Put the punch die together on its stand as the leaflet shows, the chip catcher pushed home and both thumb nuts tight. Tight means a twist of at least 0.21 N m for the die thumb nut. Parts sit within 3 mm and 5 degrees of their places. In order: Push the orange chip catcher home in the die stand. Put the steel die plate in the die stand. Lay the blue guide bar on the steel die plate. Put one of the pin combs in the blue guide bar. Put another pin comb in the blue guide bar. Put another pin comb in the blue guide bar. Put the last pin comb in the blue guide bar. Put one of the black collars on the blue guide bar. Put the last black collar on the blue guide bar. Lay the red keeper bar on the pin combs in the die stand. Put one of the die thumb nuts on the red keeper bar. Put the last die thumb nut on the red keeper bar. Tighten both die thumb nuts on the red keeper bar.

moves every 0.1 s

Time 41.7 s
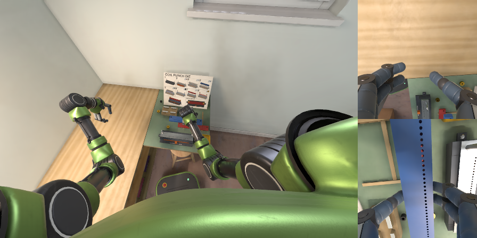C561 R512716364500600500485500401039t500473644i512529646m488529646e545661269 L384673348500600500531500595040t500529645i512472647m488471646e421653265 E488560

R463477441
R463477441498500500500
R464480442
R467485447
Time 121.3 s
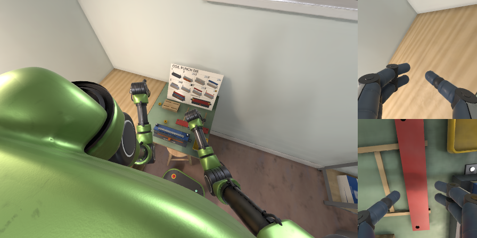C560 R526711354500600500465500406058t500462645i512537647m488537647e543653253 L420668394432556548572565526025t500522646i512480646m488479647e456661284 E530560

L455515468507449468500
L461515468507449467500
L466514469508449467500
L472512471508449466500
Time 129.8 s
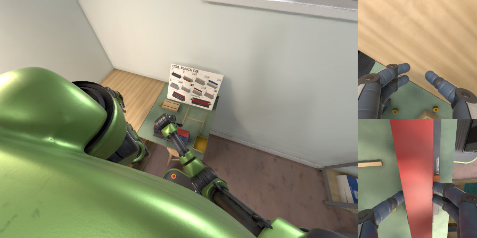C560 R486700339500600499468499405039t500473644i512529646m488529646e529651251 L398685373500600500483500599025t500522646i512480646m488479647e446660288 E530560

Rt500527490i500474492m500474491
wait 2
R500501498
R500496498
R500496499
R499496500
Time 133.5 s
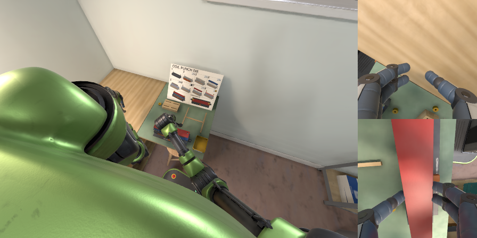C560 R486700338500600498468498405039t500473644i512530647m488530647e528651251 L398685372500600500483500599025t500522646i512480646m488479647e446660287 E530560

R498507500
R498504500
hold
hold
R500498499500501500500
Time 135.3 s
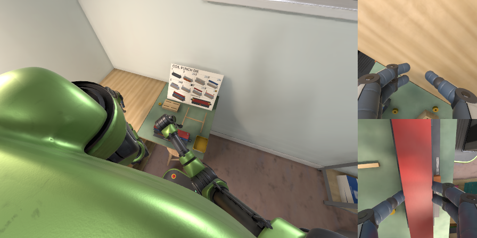C560 R486703338500600498466498406039t500473644i512529647m488529646e529651251 L398685372500600500483500599025t500522646i512480646m488479647e446660287 E530560

R501501499t500521493i500480494m500481494 L502500500t500504500i500496501m500496500
Rt500507499i500493499m500493499 L510503505500503500500
Rt500499500i500501500m500501500 L521507512500505500500
Rt500498500i500502500m500502500 L534513521500509500500i500498500
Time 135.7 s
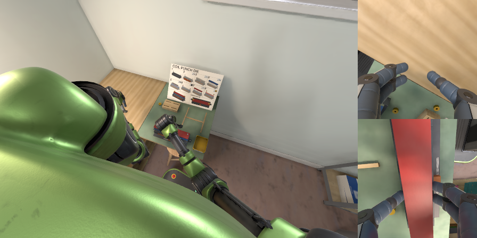C560 R487703338500600498466498406043t500471644i512531647m488531646e529651251 L402687375500600500486500599033t500525646i512476647m488476647e447660288 E530560

R501498499t500497499i500503500m500503500 L544517528500511500500
R501488499t500497500i500504500m500504500 L551520532500513500500
R502476498t500493501i500506500m500506500 L554521534500514500500
R511465493500503500500i500504500m500504500 L555521534500514500500
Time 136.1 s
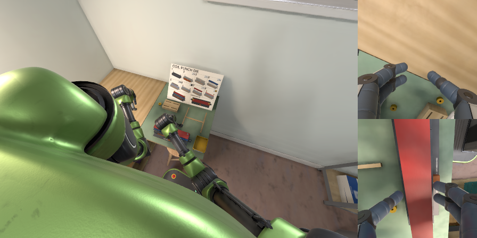C560 R487699337500600498466498406052t500466645i512536647m488536646e529651250 L418693385500600499500501600033t500526646i512475647m488475647e449659290 E530560

R523461487500506500500t500495501 L555521534501514500500
R540467479500510500500 L555521534501514500500
R555477472500514500500 L556521533501514499500
R565486467500516500500 L556520534501514499500
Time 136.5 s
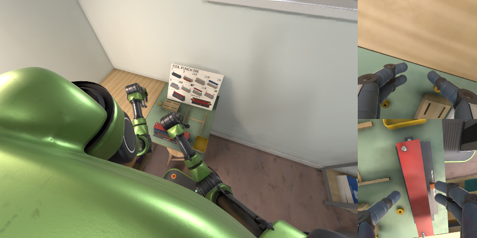C560 R499689331499600498455498410057t500463645i512537647m488537646e534654246 L435700396500600499516501599033t500526646i512475647m488475647e452658295 E530560

R569490465500517500500 L555521534501514499500
R570491464500518499500t500499500 L554520534501514500500
R570491464500518499500 L551521532501513500500
R570491464500518499500 L541519525501510500500
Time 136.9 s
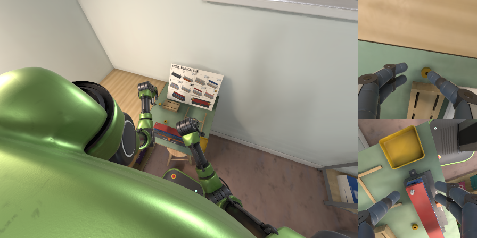C560 R521686321499600499439499421057t500462645i512537647m488537646e543659235 L451707407500600500530501595033t500526646i512475647m488475647e454656303 E530560

R570492464500518499500 L530518518501507499500
R570492464500518499500 L517512509
R570492464500518499500
R570491464500518499500 L502501500501501500500
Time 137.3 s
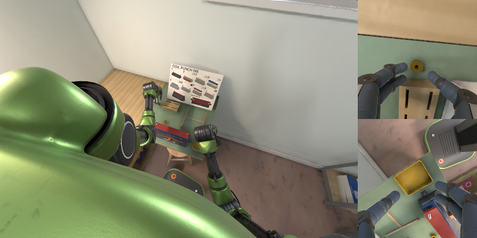C560 R543683310499600500425499434058t500462645i512537647m488537646e551662223 L457712411500600500534500594033t500526646i512475647m488475647e456654308 E530560

R571491464499518499500
R571492464499518499500 L500499499
R571492464500518499500 L500499499500500500500
R570492464500518499500
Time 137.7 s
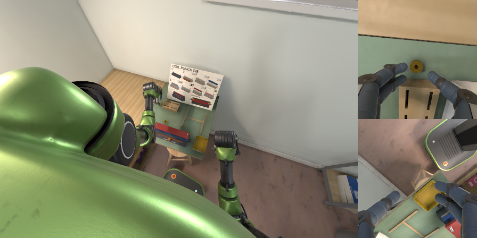C560 R565681299499600500413499450058t500462645i512537647m488537646e554662214 L457712411500600500535500594033t500526646i512475647m488475647e456654308 E530560

R570492464500518499500
R570495464500519499500
R568500466500520498500
R555510472500515498500
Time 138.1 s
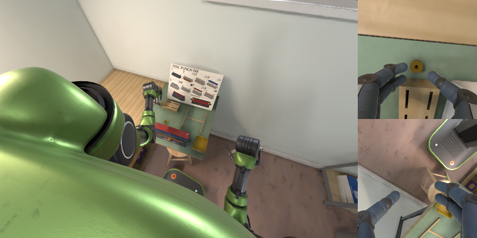C560 R587679288499600500405499469058t500462645i512537647m488537646e553662208 L457712411500600500535500594033t500526646i512475647m488475647e456654308 E530560

R538520480
R521520488
hold
hold
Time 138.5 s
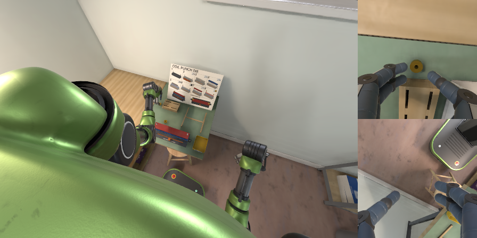C560 R594685285500600500404500474058t500462645i512537647m488537646e551662205 L457712411500600500535500594033t500526646i512475647m488475647e456654308 E530560

hold
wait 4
R500500500 L500499500
hold
hold
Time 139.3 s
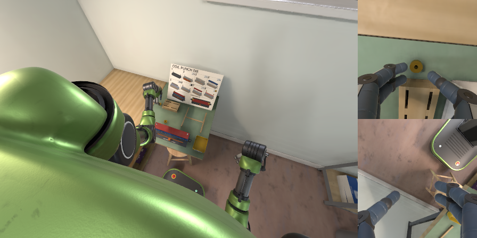C560 R594685285500600500404500474058t500462645i512537647m488537646e551662205 L457712411500600500535500594033t500526646i512475647m488475647e456654308 E530560

hold
hold
L500506497
L499513496
L499519496
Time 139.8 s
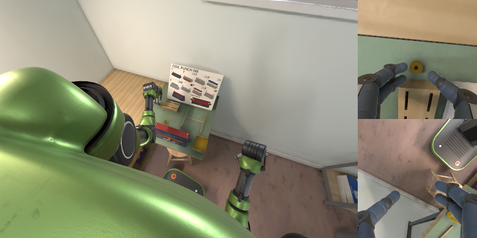C560 R594685285500600500404500474058t500462645i512537647m488537646e551662205 L457713411500600500535500594033t500526646i512475647m488475647e456654308 E530560

L499519497
L500516498
L500513498
hold
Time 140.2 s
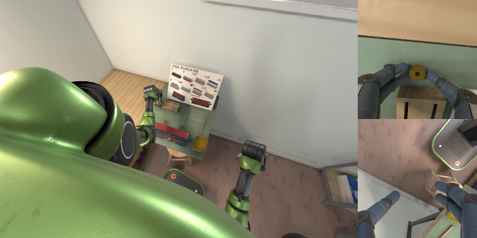C560 R594685285500600500404500474058t500462645i512537647m488537646e551662205 L457719411500600500535500594033t500526646i512475647m488475647e456654308 E530560

L500504499
hold
hold
hold
L500499499t500495500i500505500m500505500
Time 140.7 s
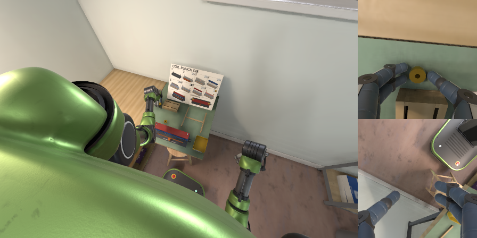C560 R594685285500600500404500474058t500462645i512537647m488537646e551662205 L457720411500600500535500594033t500526646i512475647m488475647e456654308 E530560

L500498499t500494500
Li500505500m500505500
Lt500494500i500506500m500506500
Lt500494500i500505500m500505500
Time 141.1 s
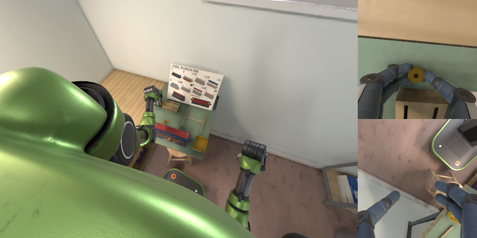C560 R594685285500600500404500474058t500462645i512537647m488537646e551662205 L457720411500600500535500594021t500519646i512481647m488481647e456654308 E530560

Lt500499500i500502500m500506500
Lt500495498i500503499m500503499
Lt500491496i500506497m500506497
Lt500489495i500508497m500506497
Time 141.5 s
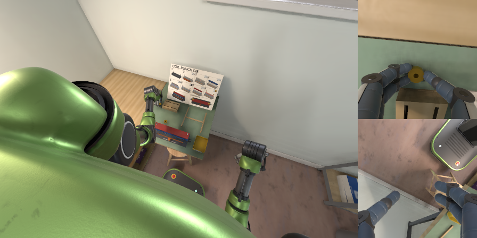C560 R594685285500600500404500474058t500462645i512537647m488537646e551662205 L457720411500600500535500594019t500518646i512482647m488482647e456654308 E530560

L500498499t500492497i500506498
L500495499
L500491499
L501482498i500507498
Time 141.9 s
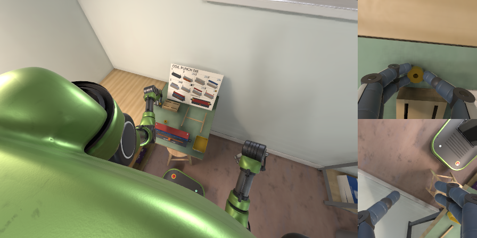C560 R594685285500600500404500474058t500462645i512537647m488537646e551662205 L457719411500600500535500594019t500518645i512482647m488482647e456654308 E530560

L503473495500501500500
L514471480500504500500
L525473464500507500500
L535477450500509500500
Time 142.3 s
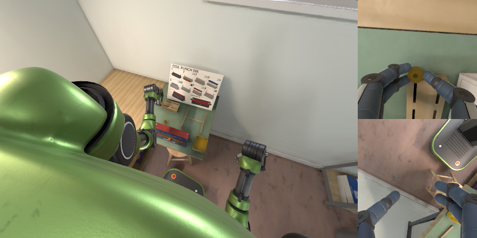C560 R594685285500600500404500474058t500462645i512537647m488537646e551662204 L461710404500600500539500592019t500518645i512482647m488482647e457656303 E530560

R501500498 L539479444500511500500t500492497i500508497m500507497
L541480442499511500500t500491497i500509497m500508497
L541482441499511500500t500490497
L541482441499511500500
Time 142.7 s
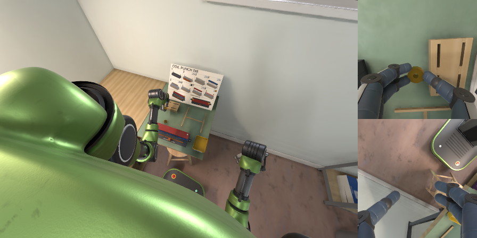C560 R594685285500600500404500474058t500462645i512537647m488537646e550662205 L474704387500600501550500587018t500518645i512482647m488482646e459661288 E530560

L541483441499512500500
L541482441499512500500
L541482441499512499500
L541482441499511499500
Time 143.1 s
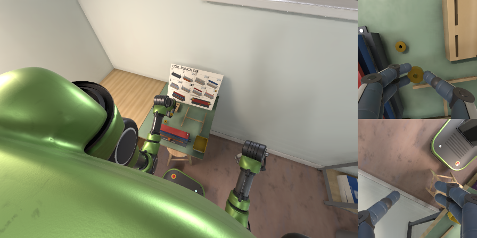C560 R594685285500600500404500474058t500462645i512537647m488537646e550662205 L487699368500600500560500580018t500517645i512482647m488482646e459662273 E530560

L541482442500511499500
L541482442500512500500
L541482442500512500500
L541483441499512499500
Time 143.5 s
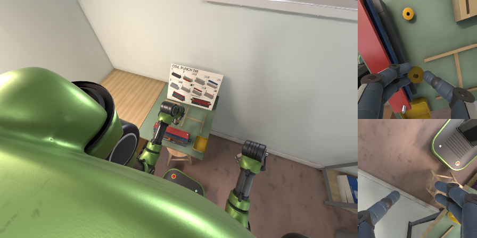C560 R594685285500600500404500474058t500462645i512537647m488537646e550662205 L500693350499600501570500571018t500517645i512482647m488482646e455662262 E530560

L541483441499511499500
L540486443499511499500
L537490447499510500500
L526501462499508500500
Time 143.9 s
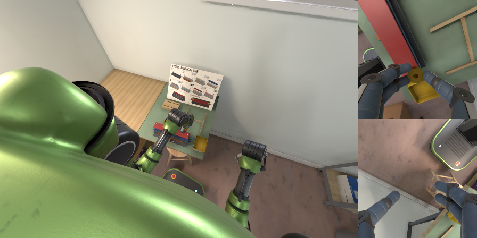C560 R594685285500600500404500474058t500462645i512537647m488537646e551662205 L513689333499600500578500563018t500517645i512482647m488482646e449661258 E530560

L515512478
L506513491
hold
L500504498500500499500
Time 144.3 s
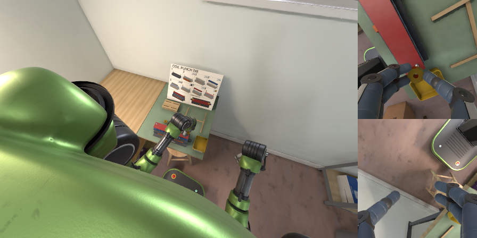C560 R594685285500600500404500474058t500462645i512537647m488537646e551662205 L515693329499600500580501560018t500517645i512482647m488482646e447661256 E530560

hold
hold
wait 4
L499500500
hold
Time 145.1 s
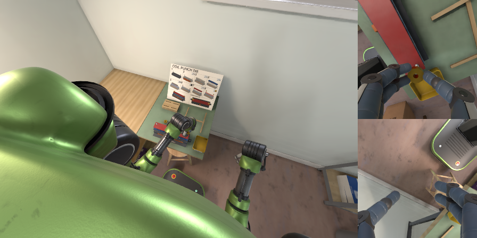C560 R594685285500600500404500474058t500462645i512537647m488537646e551662205 L515693329500600500580500561018t500517645i512482647m488482646e446661256 E530560

hold
hold
L499501500
L499503501500499500500
L499505501
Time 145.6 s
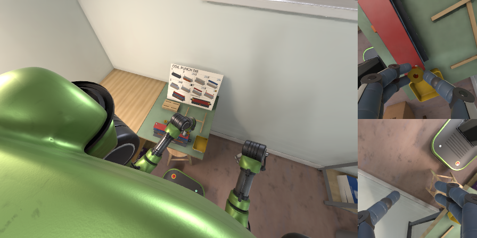C560 R594685285500600500404500474058t500462645i512537647m488537646e551662205 L515694330500600500579500561018t500517645i512482647m488482646e447661256 E530560

L499505500
L499506500
L499506499
hold
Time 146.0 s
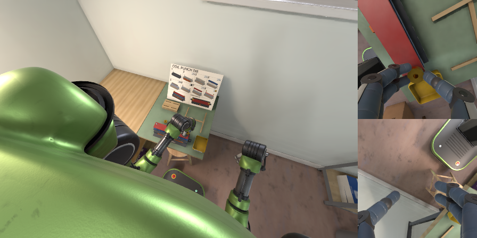C560 R594685285500600500404500474058t500462645i512537647m488537646e551662205 L515696330500600500579500561018t500517645i512482647m488482646e446661256 E530560

hold
hold
L500499499
L500497499
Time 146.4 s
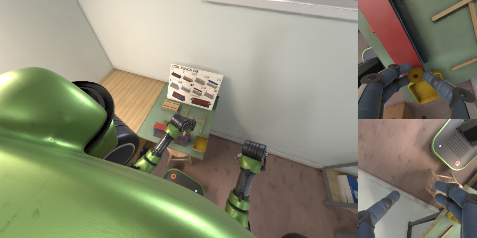C560 R594685285500600500404500474058t500462645i512537647m488537646e551662205 L515695330500600500579500561018t500517645i512482647m488482646e446661256 E530560

L500494499
L500492499
hold
hold
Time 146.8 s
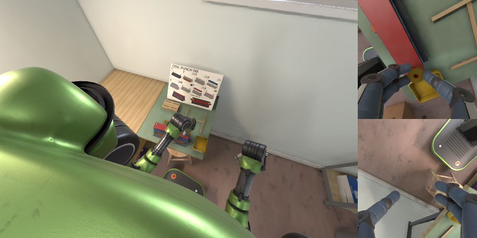C560 R594685285500600500404500474058t500462645i512537647m488537646e551662205 L515694330500600500579500561018t500517645i512482647m488482646e447661256 E530560

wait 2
L499500499
L500501498500501500500
L500503498
L500505498
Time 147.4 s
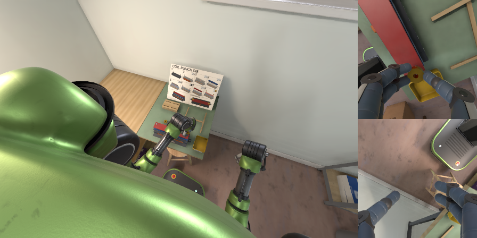C560 R594685285500600500404500474058t500462645i512537647m488537646e551662205 L515694330500600500579500561018t500517645i512482647m488482646e447661256 E530560

L499506499
L499506499
hold
hold
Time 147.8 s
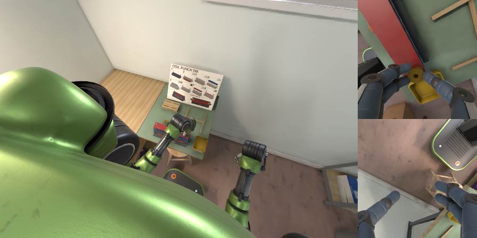C560 R594685285500600500404500474058t500462645i512537647m488537646e551662205 L515696330500600500580500561018t500517645i512482647m488482646e446661256 E530560

hold
hold
L499503499
L499505499i500510497
L499505499
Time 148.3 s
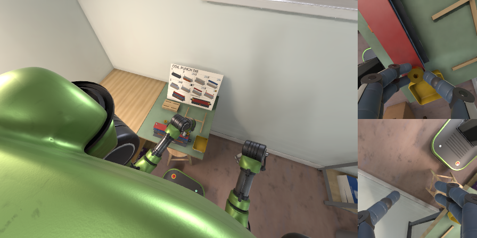C560 R594685285500600500404500474058t500462645i512537647m488537646e550662205 L515697330500600500580500561018t500518645i512482646m488482646e446661255 E530560

hold
L499501499
hold
hold
L499500498500508500500t500486494i500510496m500509497
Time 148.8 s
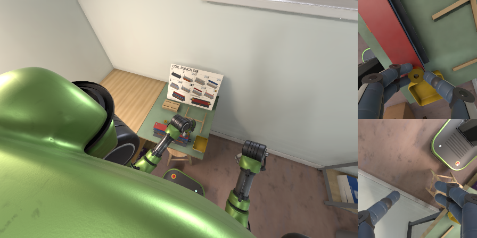C560 R594685285500600500404500474058t500462645i512537647m488537646e550662205 L515698330500600500580500561018t500518646i512483646m488483646e446661255 E530560

L498499497500517500500t500485494i500511496m500510497
L497499497500532500500
L498499497500546500500t500484494i500511496m500510497
L498499497500555500500
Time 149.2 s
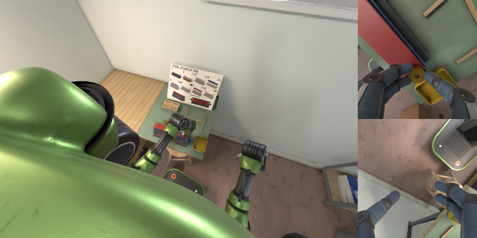C560 R594685285500600500404500474058t500462645i512537647m488537646e550662205 L515697329499600500593501537017t500519645i512484646m488484646e447661255 E530560

L498499497500560499500
L498499497499562499500i500510496m500508497
L498500497499561499500
L498499497499556499500
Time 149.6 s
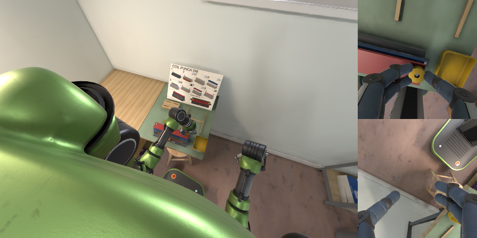C560 R594685285500600500404500474058t500462645i512537647m488537646e550662205 L515698329500600501596501473017t500518645i512484646m488485646e453662262 E530560

L498499497499547500500t500485494i500509496m500507498
L498499497499532500500
hold
hold
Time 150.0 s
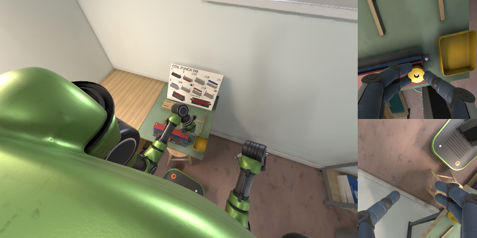C560 R594685285500600500404500474058t500462645i512537647m488537646e550662205 L515697328500600500577500437017t500518645i512483646m488484646e457662268 E530560

Lt500484494i500512496m500509497
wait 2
Lt500492497i500506498m500505498
Lt500501500i500501500m500501500
Lt500502500i500499500m500498500
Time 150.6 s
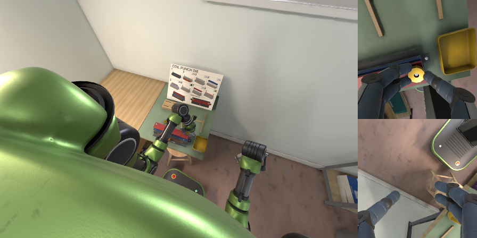C560 R594685285500600500404500474058t500462645i512537647m488537646e550662205 L515697329500600500576500435018t500518645i512483646m488484646e457662268 E530560

L498498498t500503500i500497500m500497500
L498489498t500503500i500496500m500496500
L500480499500498500500t500505500i500494500m500493500
L504475502500489500500t500505500i500494500m500494500
